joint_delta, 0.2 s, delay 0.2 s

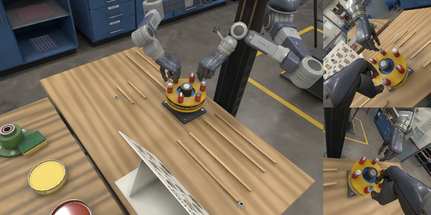R joints 6 87 -78 39 116 -98 -92, 536 0 183, -1 0 -100, -63 78 1, 12, tips 15 28 124, 16 66 125, 6 43 74, -10 40 65, -22 39 59. L joints 47 78 -81 126 54 -84 56, 417 99 183, 0 0 -100, -95 32 0, 16, tips 15 -25 124, 15 -69 125, 6 -43 74, -10 -40 66, -21 -39 60. Torso joints 621. Base. Camera 1248 575 896, -54 -47 -70, -68 73 4

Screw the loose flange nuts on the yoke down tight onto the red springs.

R499498500498499501498506t499496501i499503501m500500501r500500500l500500501 L501498497500496502500501t500500500i500499500m500500499r500500500l500500500 B500500500
